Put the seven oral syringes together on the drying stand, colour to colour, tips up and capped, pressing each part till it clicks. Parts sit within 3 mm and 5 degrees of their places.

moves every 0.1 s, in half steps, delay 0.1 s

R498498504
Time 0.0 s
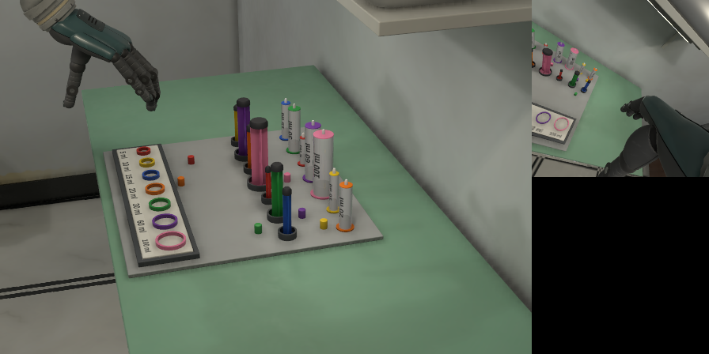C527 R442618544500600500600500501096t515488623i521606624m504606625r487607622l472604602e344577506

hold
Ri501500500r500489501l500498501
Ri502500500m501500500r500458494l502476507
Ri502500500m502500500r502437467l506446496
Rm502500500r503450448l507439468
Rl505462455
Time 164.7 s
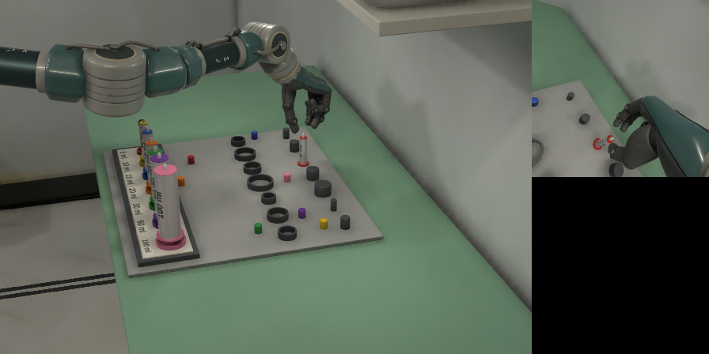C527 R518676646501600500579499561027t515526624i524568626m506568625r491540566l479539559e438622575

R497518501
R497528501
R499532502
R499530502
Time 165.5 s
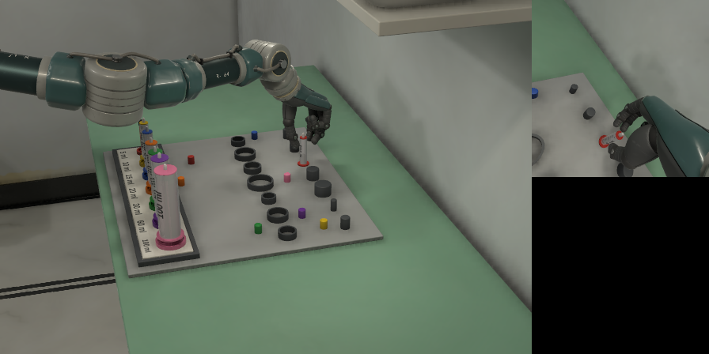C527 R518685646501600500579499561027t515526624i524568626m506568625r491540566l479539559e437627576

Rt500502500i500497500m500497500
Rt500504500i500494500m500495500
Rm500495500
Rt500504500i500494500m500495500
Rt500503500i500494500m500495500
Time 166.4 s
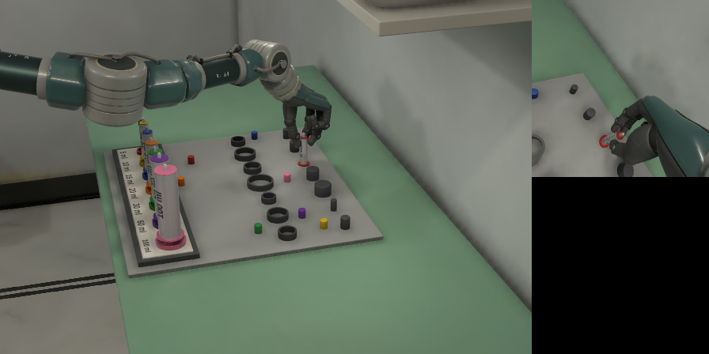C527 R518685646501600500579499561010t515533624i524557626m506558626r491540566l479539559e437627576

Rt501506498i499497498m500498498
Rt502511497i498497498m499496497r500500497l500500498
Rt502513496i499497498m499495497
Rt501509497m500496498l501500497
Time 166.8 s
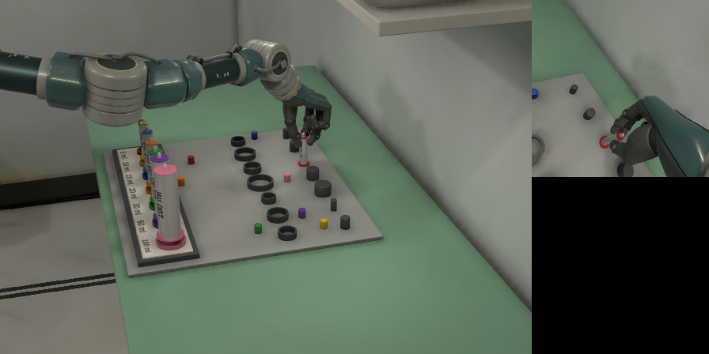C527 R518685646501600500579499561007t515533624i524554626m506556625r491540565l479539559e437627576

Rr499500497
Rl501501498
Rr500500497l500500498
hold
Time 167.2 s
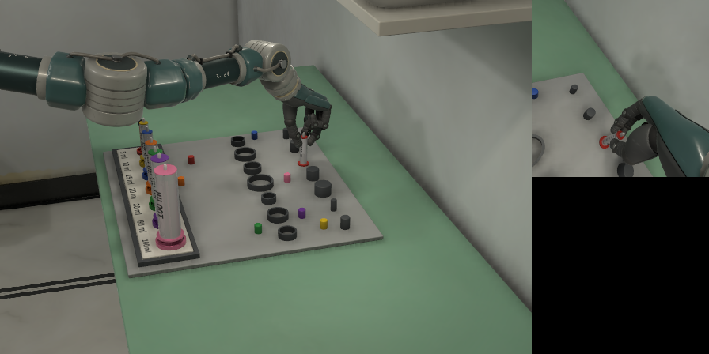C527 R518685646501600500579499561007t515534624i524555625m507556625r490540561l479540555e437627576

R497494501m499495498r500501497l500500498
R497478501t501509498l500501498
R496454500i498495498r500501498l500501498
R487430499r500501498l500501498
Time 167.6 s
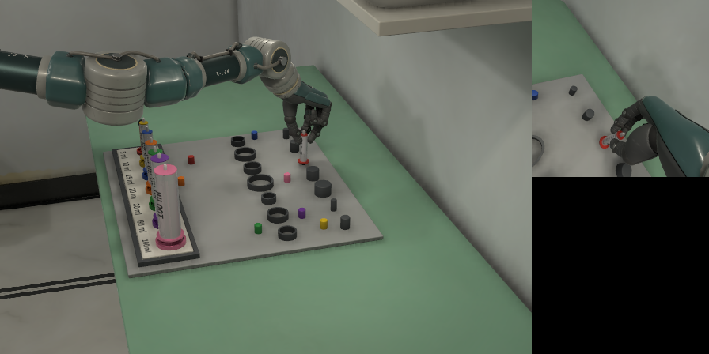C527 R518682646501600500579499561006t515534624i524554625m506556625r490541558l479540553e438626576

R476420496e503456473
R450438496e499458456
R423464497t500508497i499496498m500496498r499501499l500501499e492474442
R399482507t501509497e490486443
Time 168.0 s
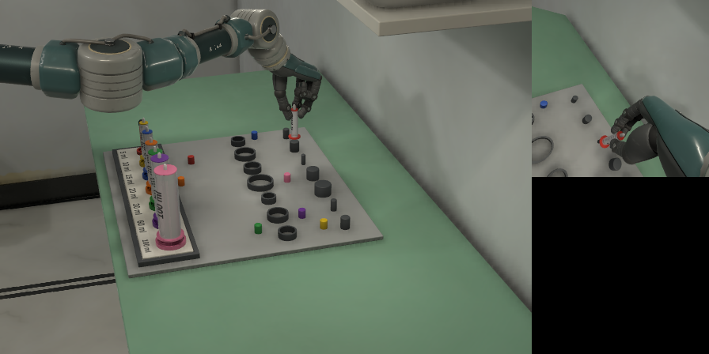C527 R511669645501600500579499561006t515534624i523554625m506556625r490542556l478541551e438618569

R388484517t501511497m500495498
R381486527t501512496i499494498r500501500
R382486532
R384486533m500494497e497488488
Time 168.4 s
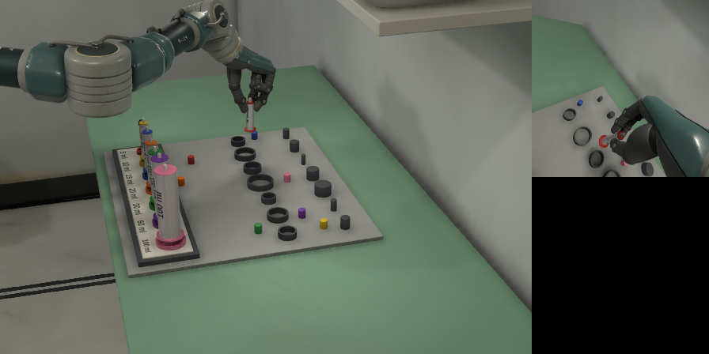C527 R489666649501600501579499561006t515535624i524555625m506556625r490543556l478542551e435616558

R386486531e500488500
R386486531497500501500e503484508
R386488531
R389488530
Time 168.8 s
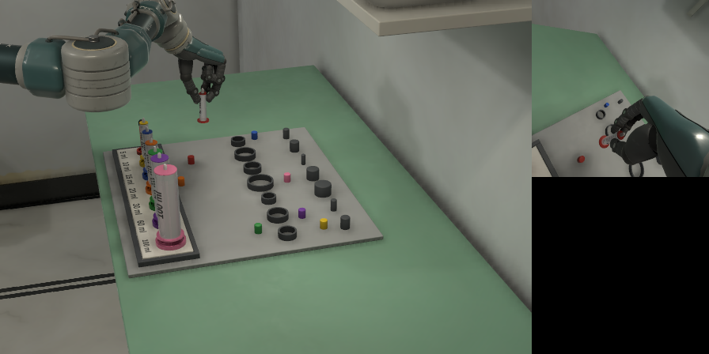C527 R466663655501600500579499561006t515535624i524554625m506556625r490543556l478542551e435613557

R396486529
R418490523
R447494516
R473498508
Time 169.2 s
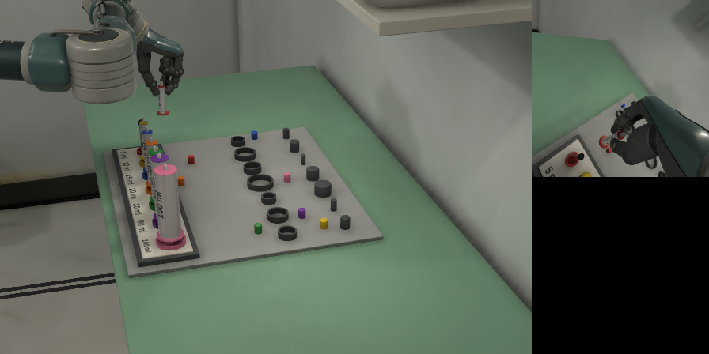C527 R447661660501600500579499561006t515535624i524554625m506556625r490543556l478542551e436612562

hold
R495500502
hold
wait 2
R489500500
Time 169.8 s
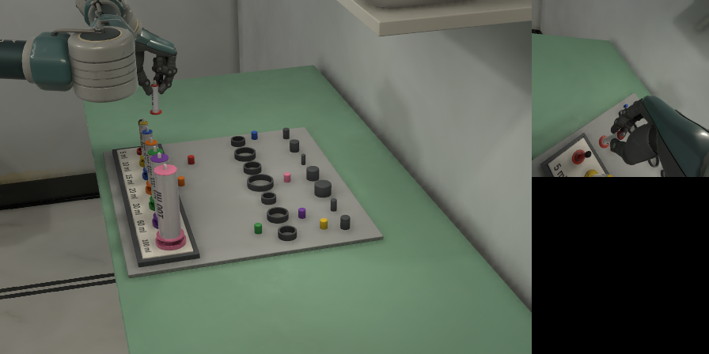C527 R445660661501600500579500561006t515535624i524554625m506556625r490543556l478542551e437612563

R477500497e500496496
R467502496e501498498
R463504495e501500498
R469508495e501504498
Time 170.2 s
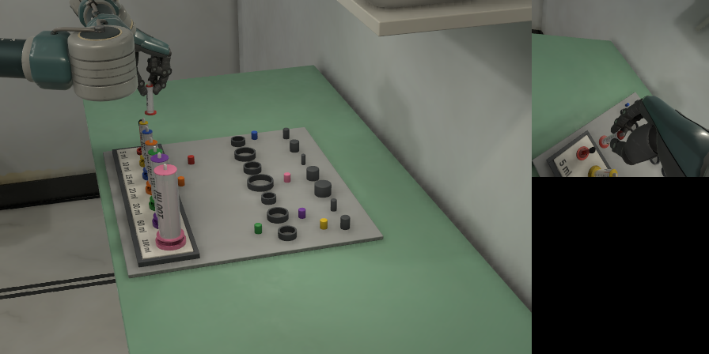C527 R442660660501600500579499561006t515535624i524554625m506556625r490543556l478542551e437611563

R481508498
R491512501
R495518502
R497524503501500498500
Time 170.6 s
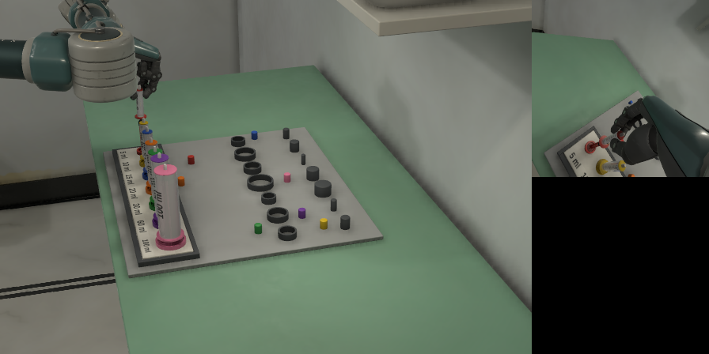C527 R437662659501600500579500561006t515535624i524554625m506556625r490543556l478542551e437612563

R495530502500500496500
R495534502500500496500
R495534502500500496500
R497532503
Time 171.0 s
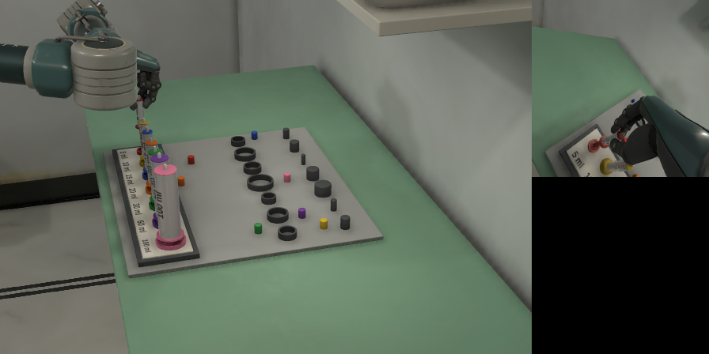C527 R437668659503600500579498561006t515535624i524554625m506556625r490543556l478542551e437616564

R497530503
R497526501
Rt500511497i499496499
hold
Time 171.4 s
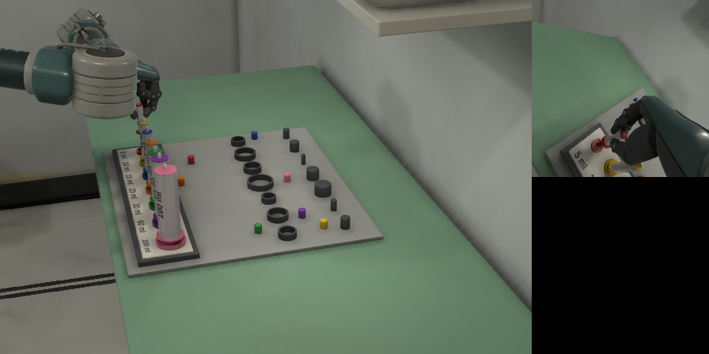C527 R437673660504600500579496561005t516534624i524553625m506556625r490543556l478542551e437620564

hold
Rt500506498i499499499m500497499
R498512499t500501500i500500499m500500501
Rt500499500i500501500m500501500
R498504499500500500500t500499500i500502500m500502500
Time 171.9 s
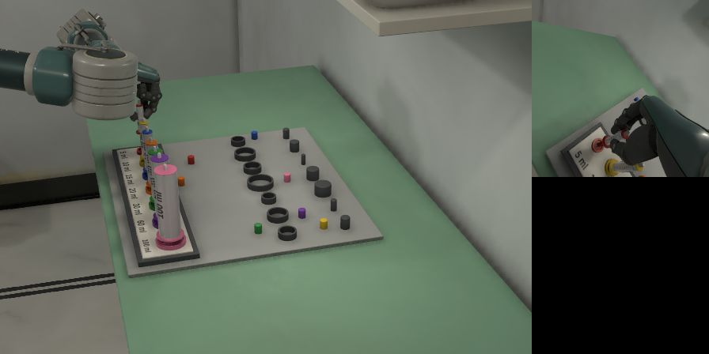C527 R437674660504600500579497561007t515533624i524554624m506557625r490543556l478542551e437620564

R497480501503500497500t500498499i500502500m500502499e500484496
R497456501504500495500t500498500i500503500m500503500
R497442501506500496500t500492500i501513500m500510500r500499504l500499503
R494442498506500496500t500494501i500511501m500508501
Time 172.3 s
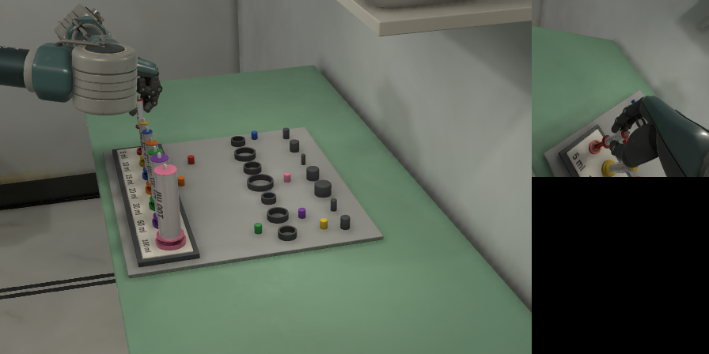C527 R437669660506600502579494561013t515531624i524557625m506560625r490543556l478542551e437618563

R490460483507500494500t500497500r500498507l501498506
R485480469507500494500r500500504l500499503
R484496471r500501503l500500503
R489502484r500500502l500500502
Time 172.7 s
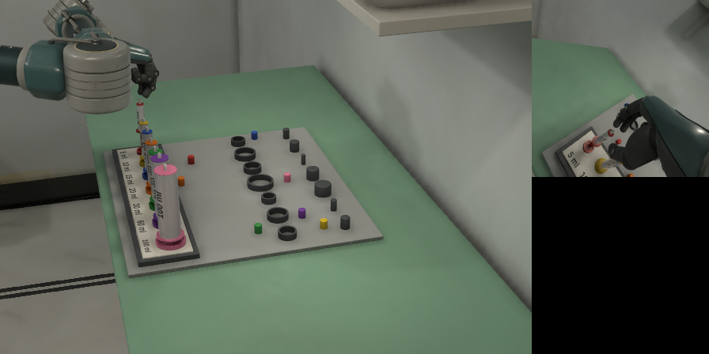C527 R435662655509599507579488560026t515526624i524567626m506567625r490541563l478540556e435615558

R496510498
R497516501
R497520501r500499501l501500501e498508499
R497524501e499508497
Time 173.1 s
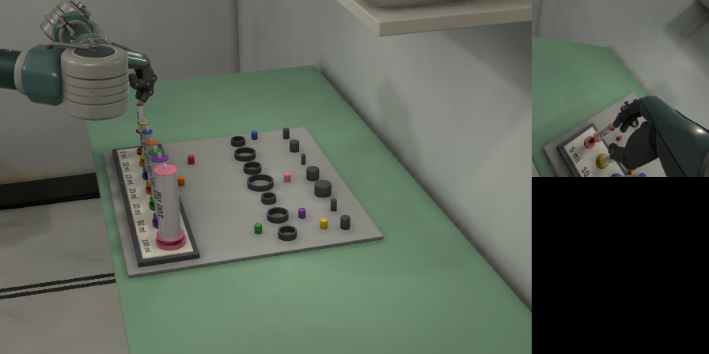C527 R434664654510599507579488560026t515526624i524567625m506567625r490541564l478540558e434616556

R497530501i500501500r500499501
R497534501r500500501l500499501
R496538498r500500501
R496544498
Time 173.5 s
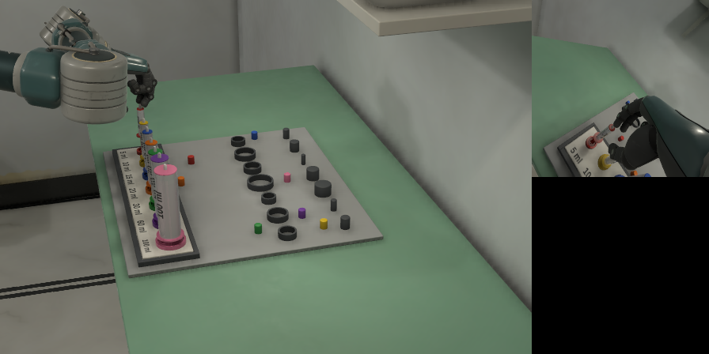C527 R434666654511599509579486560026t515526624i524567624m506567625r490540566l479539559e434618556

R498546499i500501501
R498538499
R498528499
hold
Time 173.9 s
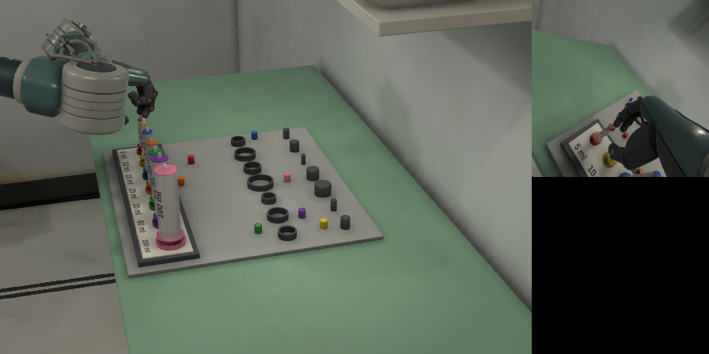C527 R434672654511599509579486560026t515526624i524567625m506567625r490540566l478539560e434622555

hold
R498500499494500504500i500502502
R501478498494498504500t500501501i500500502m500499500
R512454497494498504500t500502500i500499500m500498499e502454490
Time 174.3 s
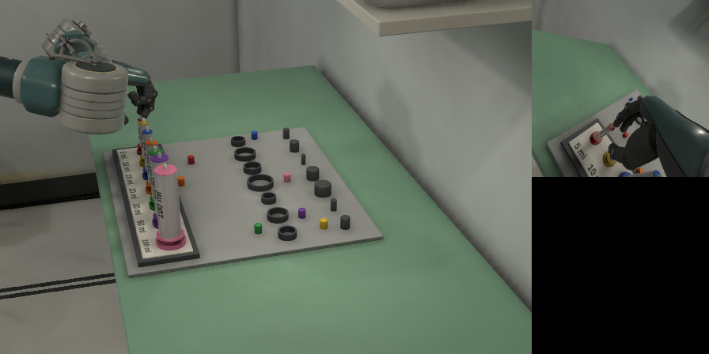C527 R434671654509599507579488561027t515526624i524568626m506567625r490540566l478539560e434622555

R530436491497498503500t500508498i499495498m500495498r500500498l501501498
R555450483497498503500t500501500i500499499m500499500r499500500l501500500
R581474474497496503500m500501501r500500501
R596500470497496503500r500500501
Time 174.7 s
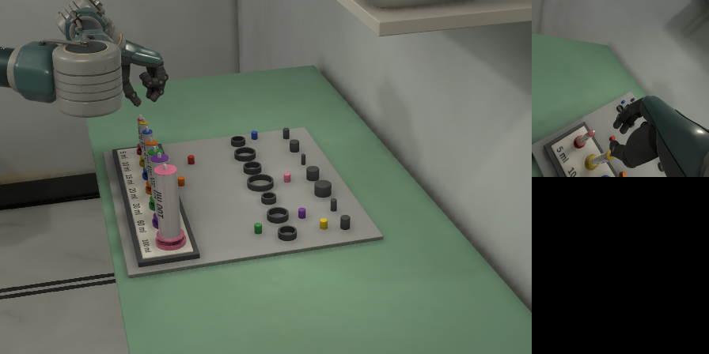C527 R443662651507600505578491562020t515530624i523565625m506564625r490540565l479539559e433613552

R600516469497496503500e485500465
R598530470t500499500e488506473
R598534470497498501500
R595540471497498503500
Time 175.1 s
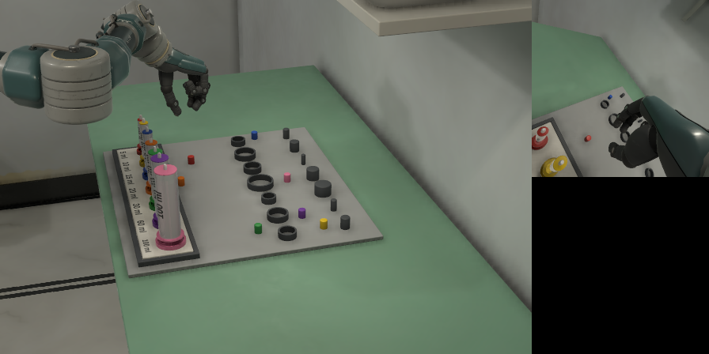C527 R463665644505600503576494564023t515528624i524566625m506566625r490540566l479539560e430613545

R594542469497496503500
R593544471
R591546472499498502500e505520513
R591548472497498501500e508518521
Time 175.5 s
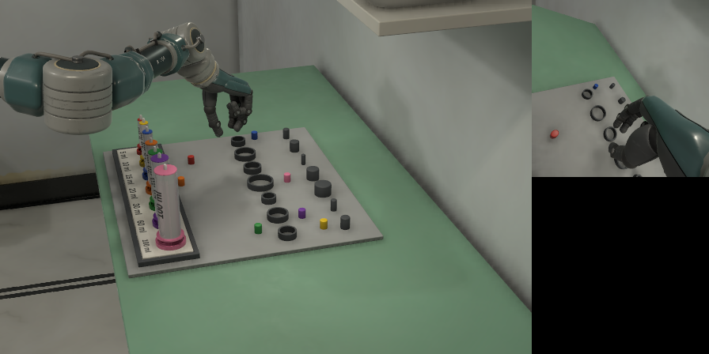C527 R483674637502600502575497566023t515528624i524566625m506566625r490540566l479539560e430616545

R590548473497498501500e511520529
R585548474497498501500
R578544477
R560532482
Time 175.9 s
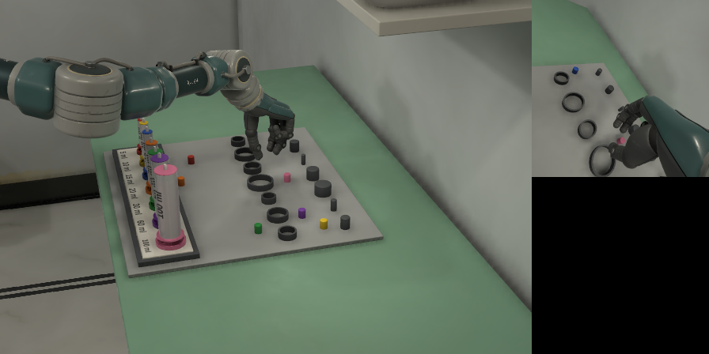C527 R501684631500600500574500567023t515528624i524566625m506566625r490540566l479539560e432621550

R538522488
R518508495
hold
hold
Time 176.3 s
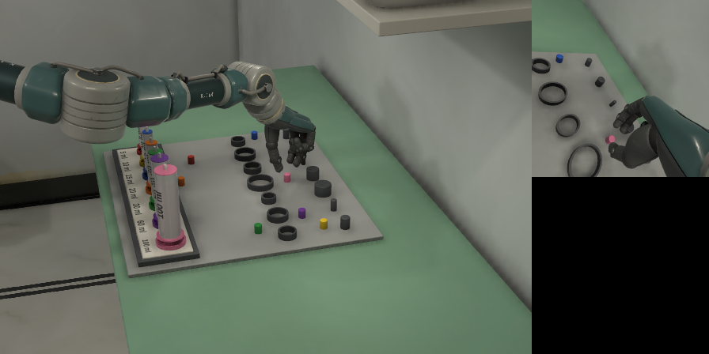C527 R509688628500600500574500567023t515528624i524566625m506566625r490540566l479539560e433625555

hold
R499506502
R500514500
R497522501
R497524501
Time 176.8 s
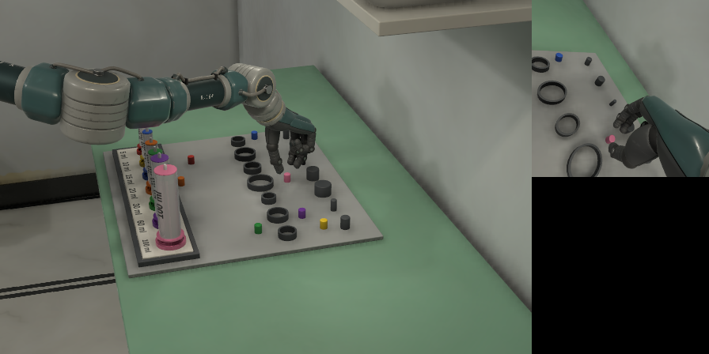C527 R509690628501600500574500567023t515528624i524566625m506566625r490540566l479539560e433625555

R497520503
R499516502
R499508502
hold
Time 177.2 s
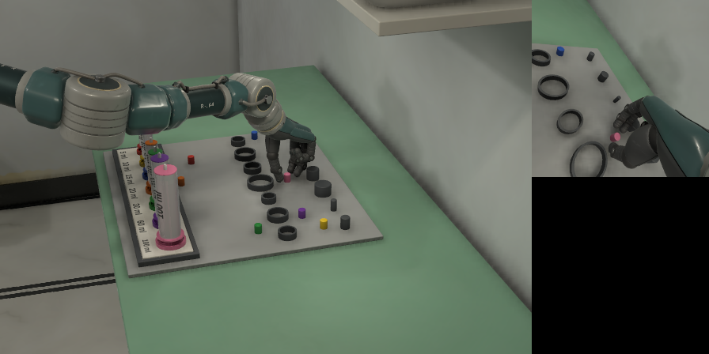C527 R509694628501600500574500567023t515528624i524566625m506566625r490540566l479539560e433628556

R497498503
Rt500505500i500495500m500495500
hold
Rt500505500i500495500m500494500
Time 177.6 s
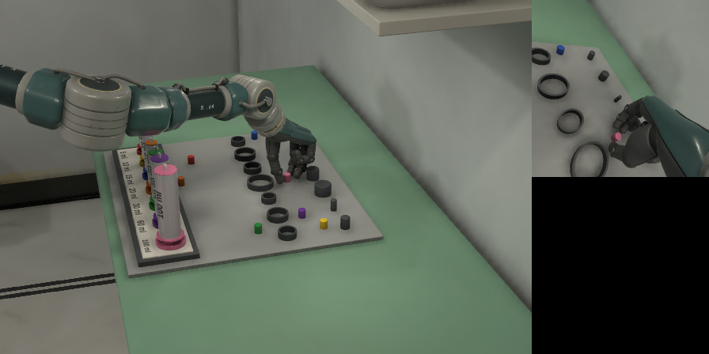C527 R509694628501600500574500567019t515530624i524564625m506563626r490540566l479539560e433628556

Rt500504500i500495500m500494500
Rt500504500i500495500m500494500
Rt500504500i500495500m500494500
Rt500499500i500495500m500499499
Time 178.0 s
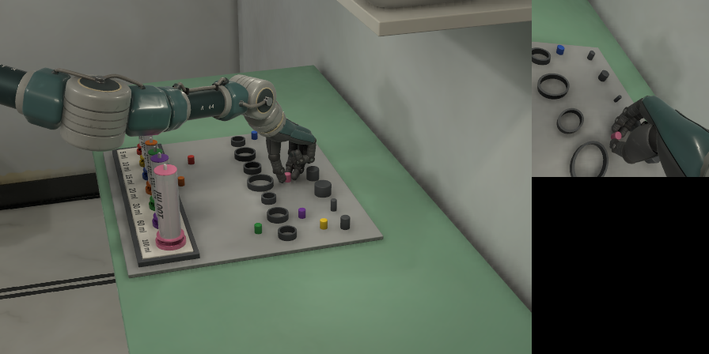C527 R509694628501600500574500567008t515534625i524558626m507557626r490540566l479539560e433628556

Ri500494500
Rt500506498i499498499m500496498
Rt501512497m499494499r500500497l500500498
Rt501512497i499499499
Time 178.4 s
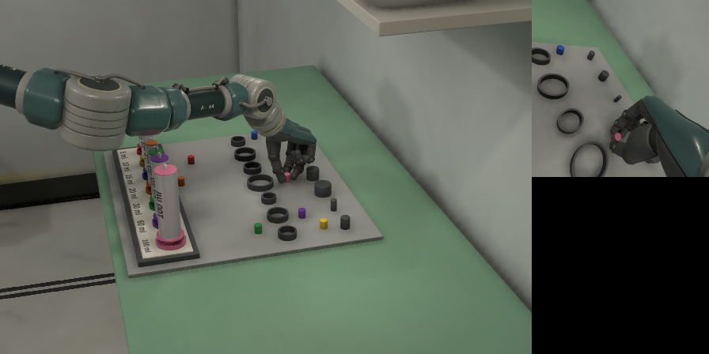C527 R509694628501600500574500567007t515533625i524555626m507555625r490540566l479539560e433628556

Ri499497498r500500497l501500497
Rt500508498m500495497r500500497
Rr500500497l501501497
Rr500500497
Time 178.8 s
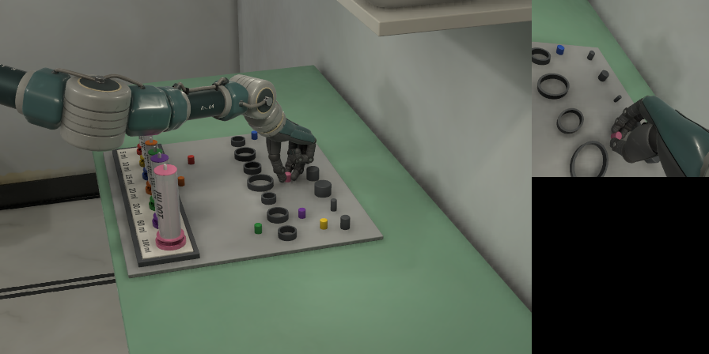C527 R509694628501600500574500567005t516535624i523556625m506555626r490540562l479539556e433628556

hold
Rr500501497l500500498
R496488500
R494472498
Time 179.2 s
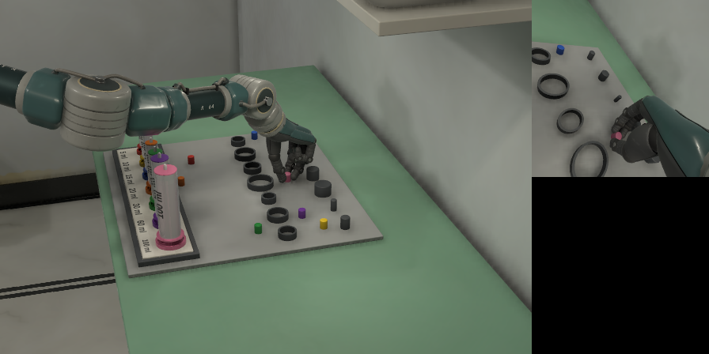C527 R509694628501600500574500567006t516535625i523556625m506555626r490540559l479540553e433628556

R486450483500502500500t499509497r500501498l500501499e495468472
R468438464
R455432443500504500500
R444436432500504500500t499510497r499501499l500501499
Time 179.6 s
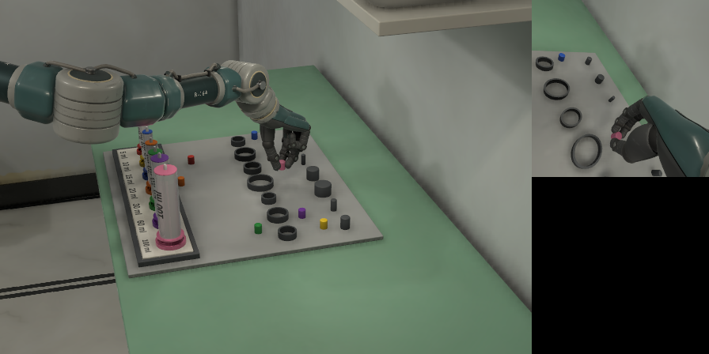C527 R505684623501600500575500567005t515535624i523556625m506555626r490541557l479541552e432623550

R440442426500504500500t500511497i499495499m500494498
R437450425t500512496m500493497r500501499
R437454425499504502500e444470423
R437454423499504502500
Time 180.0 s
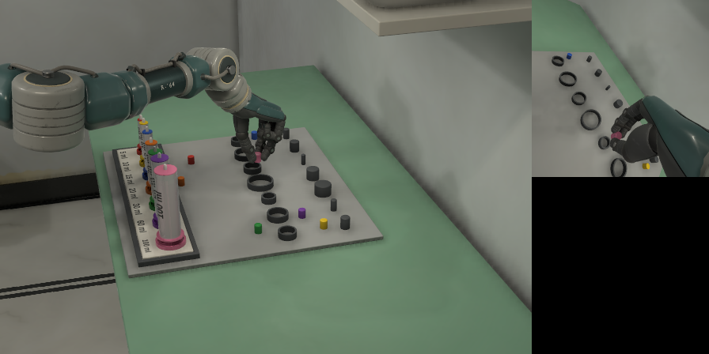C527 R493673608502600500576499565005t515536624i523556626m507556626r490542556l478542551e422617532

R436454422499504502500
R436454422
R436456422499502502500
R438456421499504502500
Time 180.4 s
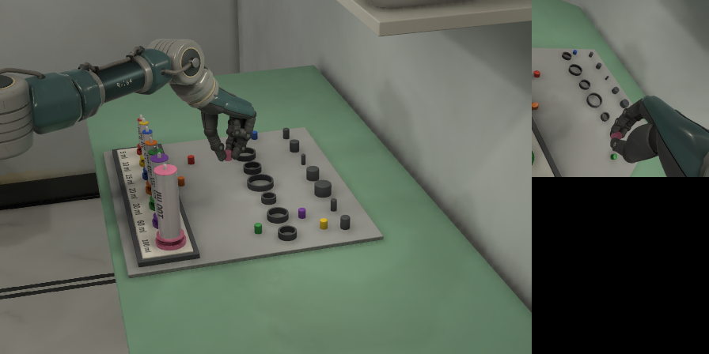C527 R480664592501600500578499563005t515536624i523556626m507556626r490543556l478542551e408612517

R439458424
R441458429
R451464442
R464474458e449494478
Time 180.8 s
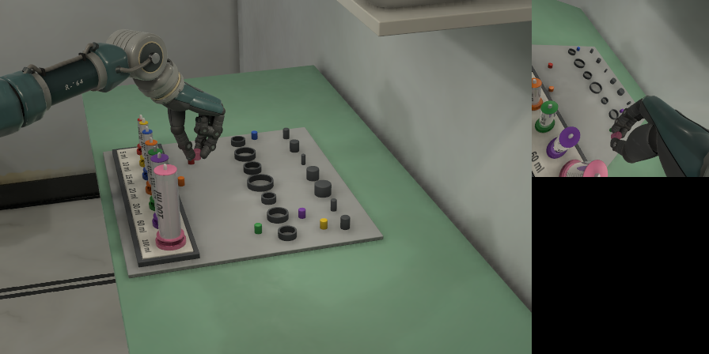C527 R468655576501600500579499561005t515536624i523556626m507556626r490543556l478542551e390610506

R479486478e470490489
R491494492t499507498i500496499m499494498e485494494
R496498498
Rm499494497
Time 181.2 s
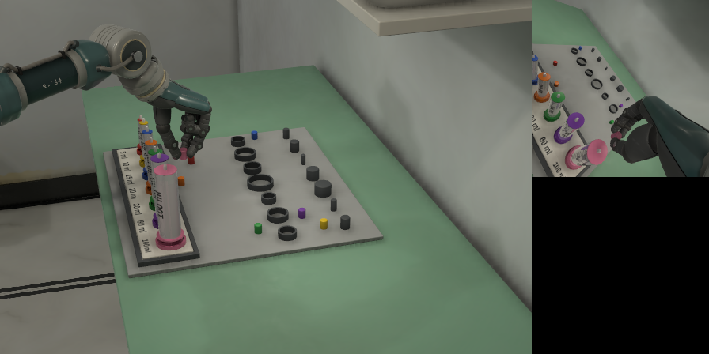C527 R464653571500600500579500561005t515536624i524556626m506556626r490543556l478542551e383609503

Rt500508498
hold
hold
R489500500
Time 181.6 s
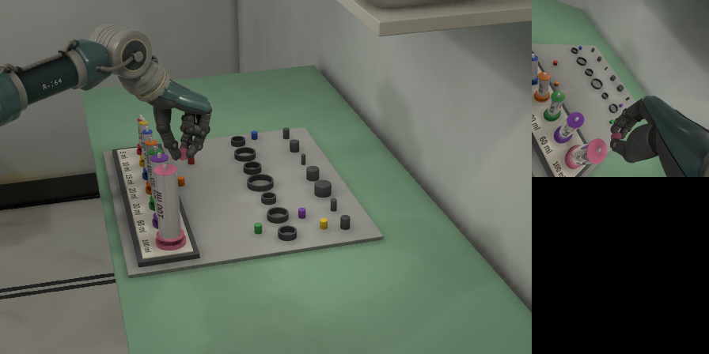C527 R464653571500600500579500561005t515535625i524555626m506555626r490543556l478542551e383609503

R479500498
R467500495
R465502496
R471504496
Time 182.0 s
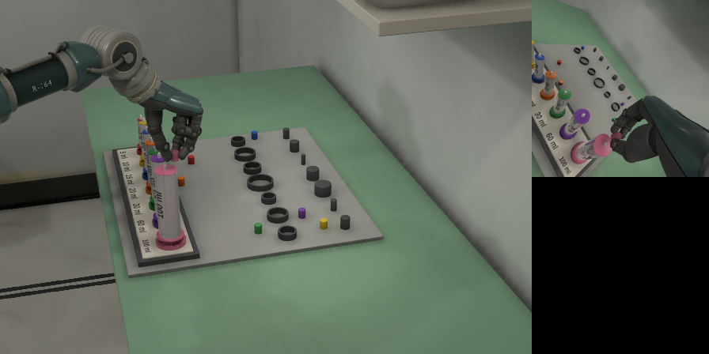C527 R460653570500600500579500561005t515535625i524555626m506555626r490543556l478542551e380609502

R483504499
R494508499
R497512501
R499514502t500509497i499497498m500496498
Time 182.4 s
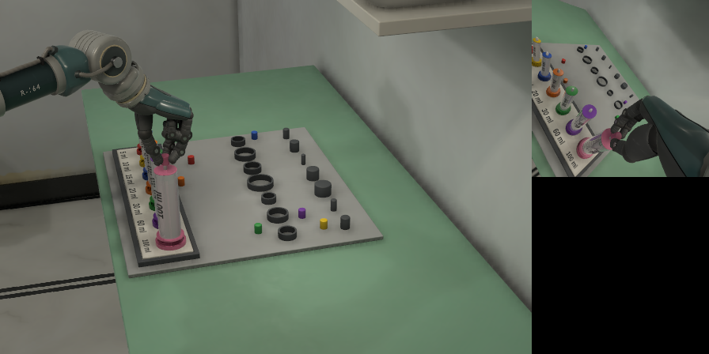C527 R457654569500600500579500561005t515535625i524555626m506555626r490543556l478542551e376610501

R497512503
hold
hold
R499500502
